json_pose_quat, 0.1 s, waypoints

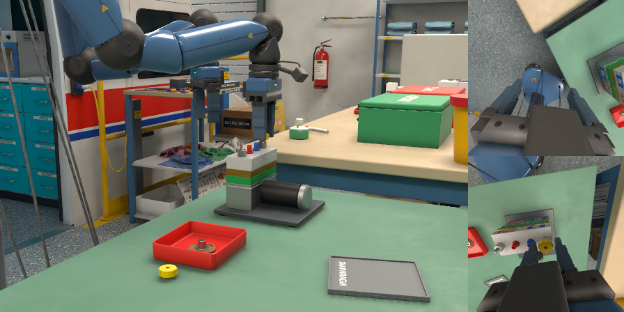R 538 -7 160, 0 0 -100, 49 87 0, 36. L 414 170 178, 3 0 -100, 31 -95 1, 94. Base. Camera 386 -1166 347, 7 98 -20, 100 -7 0
{"right": {"position": [0.538, -0.007, 0.160], "rotation": [0.001, -0.253, -0.967, 0.000], "gripper": 0.036}, "left": {"position": [0.414, 0.170, 0.178], "rotation": [0.003, 0.988, 0.156, 0.013], "gripper": 0.094}, "base": [0.000, 0.000, 0.000]}

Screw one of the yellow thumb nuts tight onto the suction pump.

{"right": {"position": [0.537, -0.008, 0.160], "rotation": [-0.003, -0.020, -1.000, 0.000]}, "left": {"rotation": [0.006, 0.987, 0.163, 0.016]}}
